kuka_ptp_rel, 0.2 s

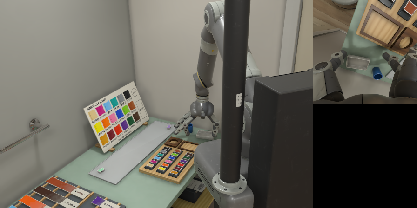R joints 2 43 -4 107 2 35 -90, 586 -42 61, 1 4 -100, 41 91 4, 106, tips 0 -66 176, 30 122 159, 0 64 178, -30 124 157. Torso joints 772. Base. Camera -659 500 843, 88 -23 -41, -28 -96 -6

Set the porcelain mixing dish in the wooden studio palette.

PTP_REL {A1 1.30, A2 1.61, A3 0.14, A4 -3.56, A5 -2.09, A6 2.09, A7 -2.92}
GRIP(106.7)
